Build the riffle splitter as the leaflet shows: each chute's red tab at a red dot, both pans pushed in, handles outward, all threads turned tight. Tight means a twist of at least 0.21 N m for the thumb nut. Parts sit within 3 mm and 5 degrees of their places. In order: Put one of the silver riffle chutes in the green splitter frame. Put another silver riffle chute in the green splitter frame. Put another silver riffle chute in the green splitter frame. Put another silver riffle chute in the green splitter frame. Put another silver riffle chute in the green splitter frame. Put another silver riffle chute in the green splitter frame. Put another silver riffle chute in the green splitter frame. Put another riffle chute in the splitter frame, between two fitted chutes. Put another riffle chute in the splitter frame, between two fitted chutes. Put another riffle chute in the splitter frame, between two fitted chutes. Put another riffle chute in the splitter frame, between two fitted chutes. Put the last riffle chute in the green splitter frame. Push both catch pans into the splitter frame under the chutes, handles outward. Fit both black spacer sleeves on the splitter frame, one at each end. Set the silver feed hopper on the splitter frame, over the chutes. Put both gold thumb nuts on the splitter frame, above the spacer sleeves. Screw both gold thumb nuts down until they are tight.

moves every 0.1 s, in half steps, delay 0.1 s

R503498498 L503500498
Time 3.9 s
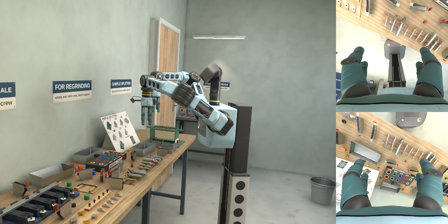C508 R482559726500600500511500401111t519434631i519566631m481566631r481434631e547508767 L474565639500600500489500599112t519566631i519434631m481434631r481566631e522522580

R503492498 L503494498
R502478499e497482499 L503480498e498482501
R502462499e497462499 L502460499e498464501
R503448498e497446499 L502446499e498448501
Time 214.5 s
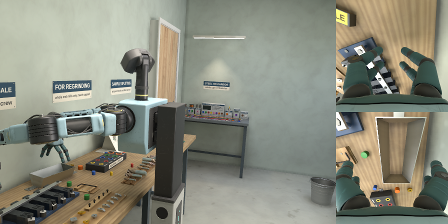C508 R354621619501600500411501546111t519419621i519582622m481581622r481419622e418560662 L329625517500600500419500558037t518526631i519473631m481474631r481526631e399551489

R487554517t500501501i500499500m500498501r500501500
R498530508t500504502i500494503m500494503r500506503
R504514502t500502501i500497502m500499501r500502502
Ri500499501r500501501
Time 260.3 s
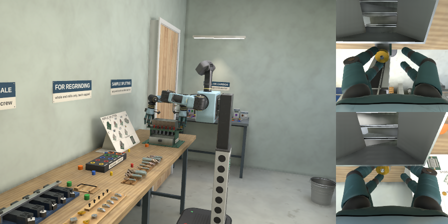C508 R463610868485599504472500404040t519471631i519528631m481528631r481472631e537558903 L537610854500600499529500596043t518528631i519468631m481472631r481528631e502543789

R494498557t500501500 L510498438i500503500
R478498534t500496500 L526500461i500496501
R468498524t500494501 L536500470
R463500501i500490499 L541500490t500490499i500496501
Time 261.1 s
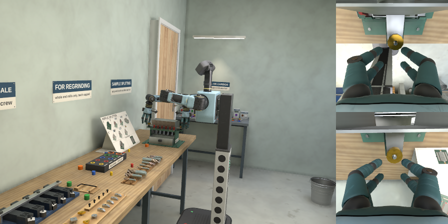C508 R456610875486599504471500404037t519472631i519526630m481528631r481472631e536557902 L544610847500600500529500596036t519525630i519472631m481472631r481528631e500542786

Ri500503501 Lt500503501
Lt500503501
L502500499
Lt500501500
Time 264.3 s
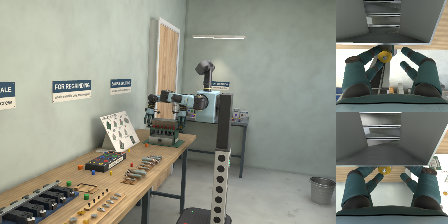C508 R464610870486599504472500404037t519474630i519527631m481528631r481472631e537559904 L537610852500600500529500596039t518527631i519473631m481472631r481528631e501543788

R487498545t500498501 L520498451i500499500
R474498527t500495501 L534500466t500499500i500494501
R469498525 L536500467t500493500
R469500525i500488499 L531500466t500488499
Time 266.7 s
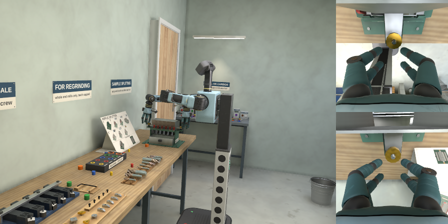C508 R456610874486599504471500404036t519473631i519525630m481528631r481472631e535558901 L544610847500600500529500596035t518524630i519472631m481472631r481528631e500542787

Ri500504501
hold
R502498496 L502500499
R499498482 L507498512
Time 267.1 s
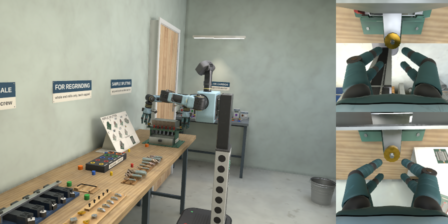C508 R456610874486599504471500404038t519473631i519527631m481528631r481472631e535558900 L544610848500600500529500596039t518527631i519472631m481472631r481528631e500542787

R494498466 L512498528
R499498463 L504498530
R513498471 L488500523
R529498478 L473500518
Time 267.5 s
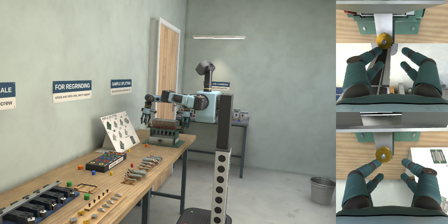C508 R455610870486599504471500404041t519470631i519528631m481528631r481472631e534558898 L545610852500600499529500596040t518528631i519472631m481472631r481528631e502543790

R539500475 L466500518
R538500470t501507499 L462500522i500505499
R532500472t501511499 L458500523i500511499
R527502510t501514499e521496532 L455500487i500517498
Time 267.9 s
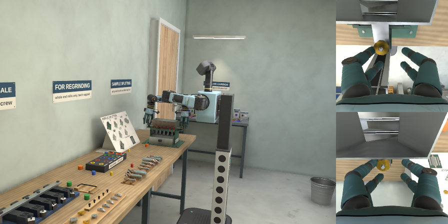C508 R461609867485599505472500404048t518463632i519528631m481528631r481472631e536558901 L541610855500600499528501596054t518528631i519458632m481472631r481528631e502543790

R526500559t500515498 L464500435i500521498
R514498575t500511498 L487498419i500519497
R498496557t499504499 L514498436i500503500
R482496532t500497501 L531498461i500496501
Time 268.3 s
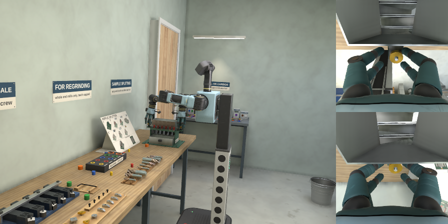C508 R464610876486599504472500404037t519478630i519531632m481528631r481472631e540558908 L536610846500600501528499596037t519531631i519478630m481472631r481528631e498542781

R470498524t500494501 L539500468t500496500
R467498526i500491499 L541500467t499491500
R472498523i500485498 L541500467t498486499
R476496479i500482498 L535498508t499483498
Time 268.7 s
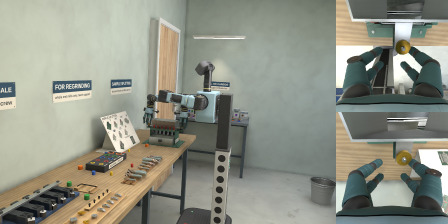C508 R459610880486599503472499404051t519473631i519540632m481528631r481472631e539557906 L541610843500600500529499596051t519540632i519473631m481472631r481528631e498542781

R475496429i500480497 L531498561t499482498
R486498418i500484497 L516498579t500490498
R505500441i500497500 L495500559t500501500
R525500467i500504501 L477500532t500506501
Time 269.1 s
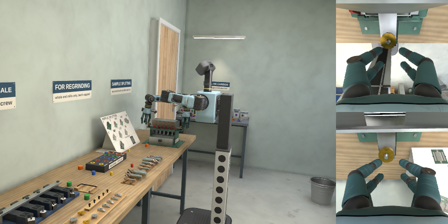C508 R456610870486599504471500404035t519470631i519521629m481528631r481472631e534557899 L545610852500600499529501596034t518521630i519471631m481472631r481528631e502543790

R537498472i500507502 L468500521
R539498468t501506499 L467500522t500504501
R536498470t501511499 L464500521i500513499
R535500508t501515499 L467498483i500518498
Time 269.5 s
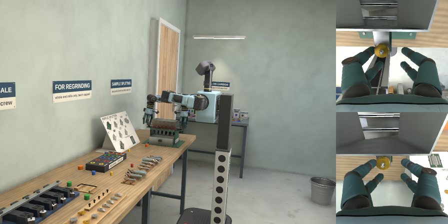C508 R461610868485599505472500404050t518461632i519527631m481528631r481472631e535557901 L540610855501600499528501596053t518527631i519459632m481472631r481528631e502543790

R532500558t500517498 L472498433i500521498
R516500574t500514498 L487498419i500518497
R496498556t500502500 L510500438i500504500
R478498534t500496501 L527500463i500496501
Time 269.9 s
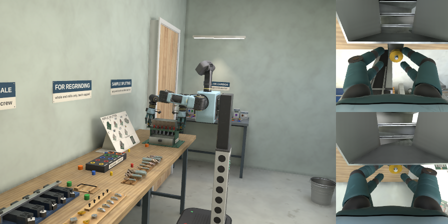C508 R464610876486599504472500404037t519478630i519531632m481528631r481472631e540558908 L536610846500600501528499596038t519532632i519478630m481472631r481528631e498542781

R467498526t500494501 L537500469i500494501
R467498526i500491499 L539500468t499491499
R475496524i500485498 L540500465t498486498
R482496492i500482498 L529498494t499483498
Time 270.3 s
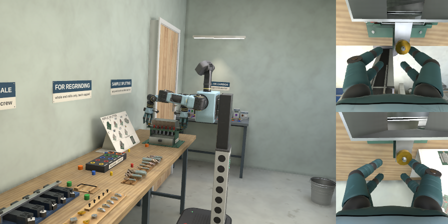C508 R459610880486599503472499404050t519473631i519540632m481528631r481472631e538557906 L541610843500600500529500596051t519540632i519473631m481472631r481528631e498542781

R485498458503498501500i500481497 L522498529500498500500t499482497
R496500446501484502500i500482497 L503500549500484500500t500489498
R512500458501464502500i500490498 L489502544500464500500t500499500
R523500472500442500500i500502501 L481502530500442500500t501506501
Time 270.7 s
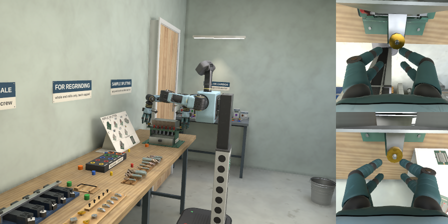C508 R457610874485599503479500402032t519472631i519520629m481528631r481472631e536557902 L543610848500600500521500598032t518521629i519473631m481472631r481528631e500543787

R525498479500428500500i500507502 L482500520500428500500t501507501
R518498483500440500500i500507501 L490498511501440502500t500505501
R510498489500464500500 L496498505501464502500
Ri500502500
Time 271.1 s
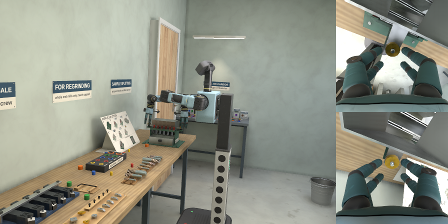C508 R460610871485599498512500401038t519472631i519527631m481528631r481472631e538558905 L540611851500600500488500599039t519528631i519473631m481472631r481528631e501543787

hold
hold
hold
Rt500509500i500491500m500491500r500509500 Lt500491500i500509500m500509500r500491500
R501500497t500512500i500488500m500489500r500512500 L501500497t500488500i500511500m500512500r500488500
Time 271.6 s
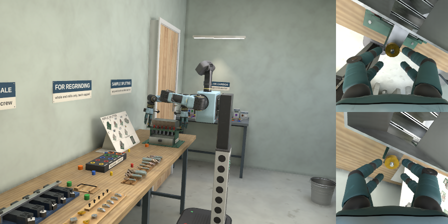C508 R460610871485599498515500401039t519472631i519528631m481528631r481472631e538558905 L540611851500600500485500599040t518528631i519473631m481472631r481528631e501542787

Rt500511500i500488500m500489500r500511500 Lt500489500i500511500m500511500r500489500
Rt500502499i500496499m500496499r500504499 Lt500495498i500508497m500508497r500492497
Rt500511494i500482492m500485493r500515493 L501500497t500486494i500521491m500519491r500481492
Rt500520490i500468483m500473485r500527485 Lt500478488i500534481m500530482r500471483
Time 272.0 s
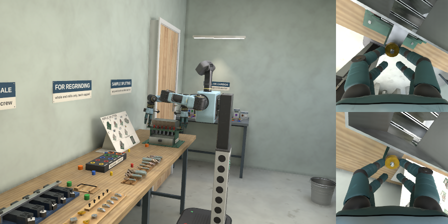C508 R460610871485599498515500401025t519480632i519521632m481518631r481483631e538558905 L540611851500600500485500599024t518520632i519480631m481484631r481516630e501542787

R501498497t500524488i500464480m500471483r500529482 Lt500476488i500535480m500527483r500473483
R502496499500502500500t499526488i500463479m500478487r500522486 L501498497502502499500t500474488i500537479m500522487r500478487
R502496499500516500500r500520487 L501498495502516499500i500537478m500521487
R501496502500532500500m500480488 L502498492500532500500
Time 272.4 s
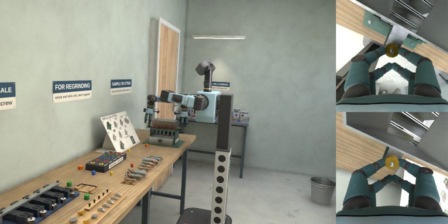C508 R460610871485599498515500401022t519481630i519519630m481505625r481495625e538558905 L540611851500600500485500599021t518519630i519481630m481495625r481505625e501543787

R502496503501542502500t500525489 L501498490500544500500r500478486
R502496503501548502500 L500498488500550500500
R502496503500548500500 L500498488500550500500
R502496503500546500500 L500498488501548502500
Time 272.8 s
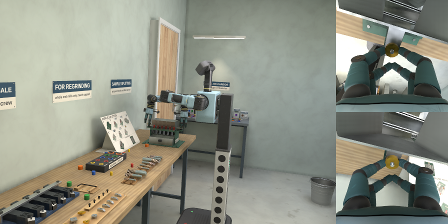C508 R460610872485599501490500401021t518482630i519519630m481505625r481495625e538558904 L540611850501600500510500599022t519519630i519481630m481495626r481505626e500543786

R503496501500534500500 L499498491501534502500
hold
L500498496500508500500
hold
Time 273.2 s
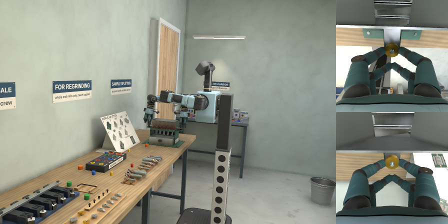C508 R460610873485599504473499404021t518482630i519519630m481505625r481495625e537558904 L540611849500600500527500596022t519519630i519481630m481495626r481505626e500543786

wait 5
R502494496
hold
Ri499463478 Li501538478
hold
Li501538478
Ri499463478 Li501538478
R502496496500510500500i499463478 Li501538478
R503496501500526500500i498463478 Li502538478
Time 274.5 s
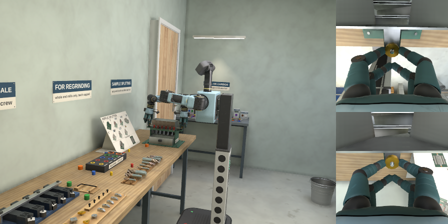C508 R460610873485599504472500404021t518482630i519519630m481505625r481495625e537558904 L540611849500600499528500596022t519519630i519481630m481495626r481505626e500543786

R504496502502540499500i498463478 Li502538478
R504494502502548499500i498463478 Li502538478
R505494501500552500500i498463478 Li502538478
R506496503500552500500i498463478 Li502538477
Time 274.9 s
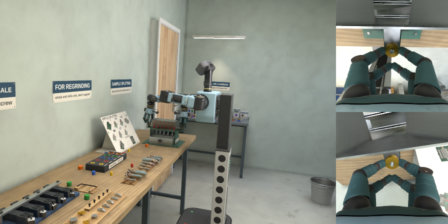C508 R460610874486599507455500410021t518482630i519519630m481505625r481495625e537558903 L540611849500600499528500596022t519519630i519481630m481495626r481505626e500543786

R505496501499542498500i498463478 Li502538477
R504496500499526498500i498463478 Li502538477
Ri498463478 Li502538477
R503496498500506500500i498463478 Li502538477
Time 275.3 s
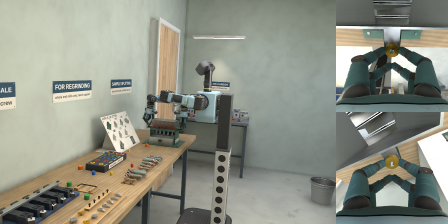C508 R461610875489599509435500424021t517482630i519519630m481505625r481495625e536558903 L540611849500600500528500596022t519519630i519481630m481495626r481505626e500543786

Ri498463478 Li502538477
Ri497463478 Li502538477
Rt501519492i498471485m500485491r500516491 Lt499480492i502530485m500517490r500483490
R501494497t501507498i499489496m500495497r500506497 Lt500493498i501511496m500506497r500494497
R501492497t500499500i500501500m500501500r500499500 L501496497t500501500i500499500m500499500r500501500
Rt500497500i500503500m500503500r500497500 Lt500503500i500497500m500497500r500503500
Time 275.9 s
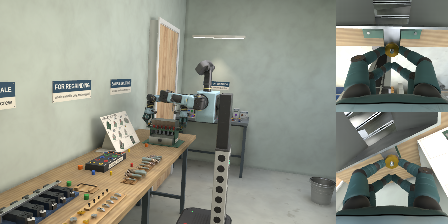C508 R461610875489599510434500425023t517481630i519520631m481506626r481494626e536558903 L540611849500600500528500596023t520520630i519481630m481494626r481506627e500543786

R502490496t500495500i500504500m500504500r500495500 L501492497t500504500i500495500m500495500r500505500
R502480496t501491500i500509500m500514503r500486503 L501478497t499509500i500492500m500485503r500515503
R503462498i500507500m500516504r500484504 L501458497t499507500i500493500m500483504r500517503
R505432501t501497500i500503500m500515504r500485504 L496428493t499503500i500496500m500485503r500515503
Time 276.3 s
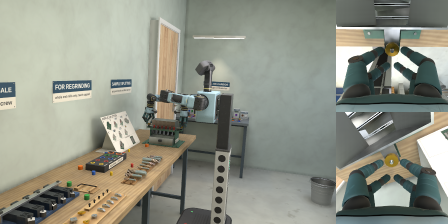C508 R461608875489599510433500425037t518473631i519526631m481514627r481486627e536557903 L540608849500600500529500596037t519527631i519474631m481485628r481515628e500542786

R512410509499500498500m500510503r500490503 L486406485m500491502r500509502
R532414530498500497500 L463418464m500495501
R553438555496500493500m500503501r500497501 L436444442m500497501r500503501
R568466576492500491500r500498500 L415472427
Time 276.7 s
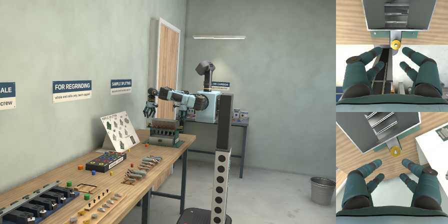C508 R465593879490599508433500425040t518472631i519528631m481527631r481473631e539552907 L534594845500600500529500596041t519528631i519472631m481473630r481527631e497536778

R577486587490500487500m500501500 L406488419
R581496590490500487500m500501500r500499500 L402496416
R579500588490500487500 L406500419
R569500573492500491500 L422500430
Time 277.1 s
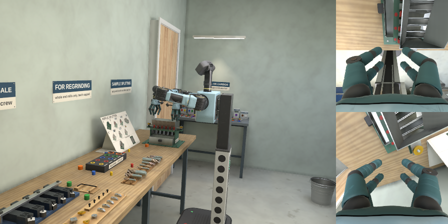C508 R478591894496600503433499425039t518472631i519528631m481528631r481472631e550552919 L518593831501600501529499596041t519528631i519472631m481473631r481528631e492537759

R551500556495500491500 L443502446
R533500532 L466502466
hold
hold
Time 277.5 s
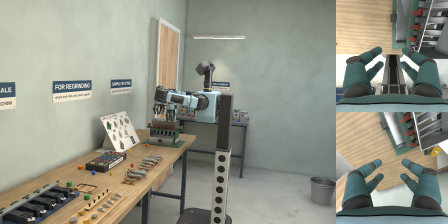C508 R485591901500600500433500425039t518472631i519528631m481528631r481472631e557553924 L510593824500600500529500596040t519528631i519472631m481473631r481528631e492538750

hold
L501498497
hold
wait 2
R502500499
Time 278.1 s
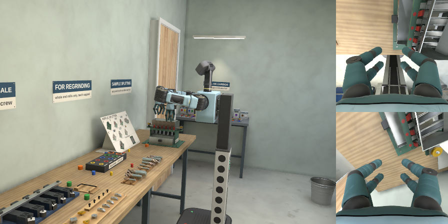C508 R485592902500600500433500425039t518472631i519528631m481528631r481472631e557553924 L510593824500600500529500596040t519528631i519472631m481473631r481528631e492538750

hold
R502500499
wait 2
R513498513 L495500480
R528498532 L486500457
R549498559 L474500425
R563498576 L466500399e519504391
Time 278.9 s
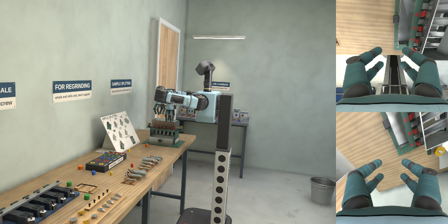C508 R486592904500600500433500425039t518472631i519528631m481528631r481472631e559553925 L509593822500600500529500596040t519528631i519472631m481473631r481528631e492538747

R562498575 L459498383
R552498560 L458498381
R530500536 L462498397
L472500421
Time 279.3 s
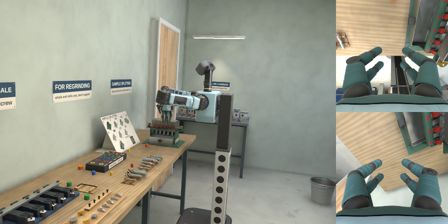C508 R496592916499600500433500425039t518472631i519528631m481528631r481472631e570553930 L502593804500600501529499596040t519528631i519472631m481473631r481528631e497539727

L483500452
hold
hold
hold
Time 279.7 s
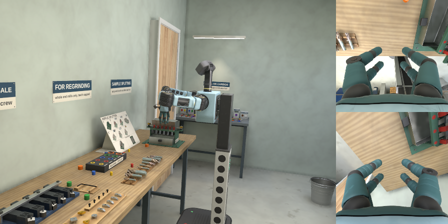C508 R497592918500600500433500425039t518472631i519528631m481528631r481472631e572552931 L498593794500600500529500596040t519528631i519472631m481473631r481528631e502541717

hold
hold
hold
hold
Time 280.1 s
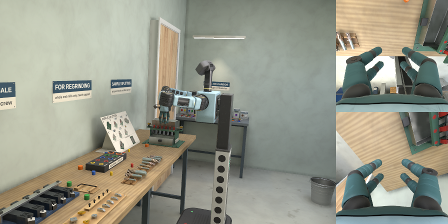C508 R498592919500600500433500425039t518472631i519528631m481528631r481472631e572552931 L498593794500600500529500596040t519528631i519472631m481473631r481528631e502541717

hold
hold
L502500499
hold
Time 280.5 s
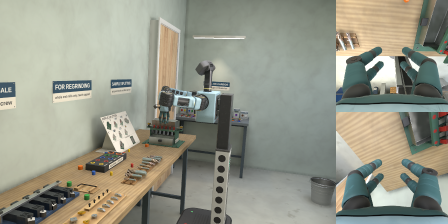C508 R497592919500600500433500425039t518472631i519528631m481528631r481472631e572552931 L498593794500600500529500596040t519528631i519472631m481473631r481528631e502541717

hold
hold
hold
hold
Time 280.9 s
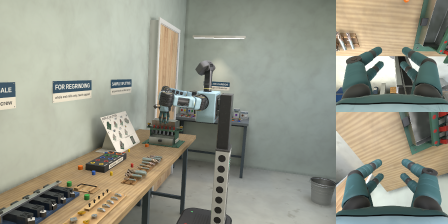C508 R497592919500600500433500425039t518472631i519528631m481528631r481472631e572552931 L498593794500600500529500596040t519528631i519472631m481473631r481528631e502541717

done
